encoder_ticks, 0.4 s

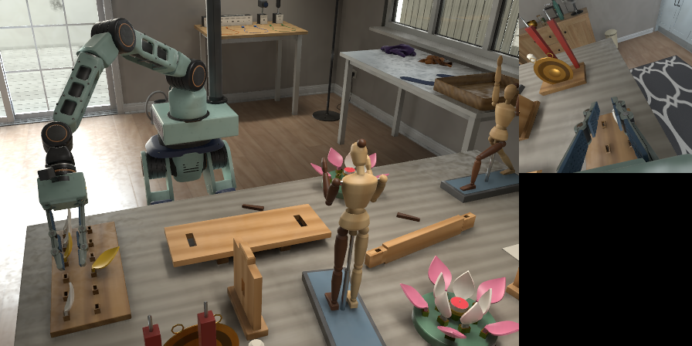R joints 51 56 16 71 50 25 -85, 696 -422 165, 75 -3 -66, -4 -100 0, 30. Torso joints 374. Base. Camera 1578 -352 790, -82 33 -46, 37 93 2
2629,2682,2225,2859,2615,2333,1081,30,374,0,0,2048

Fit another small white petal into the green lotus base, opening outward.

2647,2729,2253,2833,2639,2306,1032,30,374,0,0,2048
